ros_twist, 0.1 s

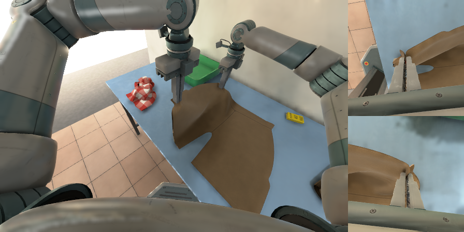R 700 -220 111, -1 0 -100, 71 -70 -1, 4. L 456 22 223, 0 0 -100, 71 -70 0, 3. Base. Head 5 52. Camera 132 5 533, 61 6 -79, 9 -100 0

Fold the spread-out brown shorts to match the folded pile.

right_twist: {linear: {x: 0.042, y: -0.024, z: 0.006}, angular: {x: 0.00, y: 0.00, z: 0.00}}
right_gripper: {position: 0.002}
left_twist: {linear: {x: 0.031, y: -0.015, z: -0.001}, angular: {x: 0.00, y: 0.00, z: 0.00}}
left_gripper: {position: 0.001}
cmd_vel: {linear: {x: -0.038, y: 0.019}, angular: {z: 0.00}}
head: {pan: 0.00, tilt: 0.00}
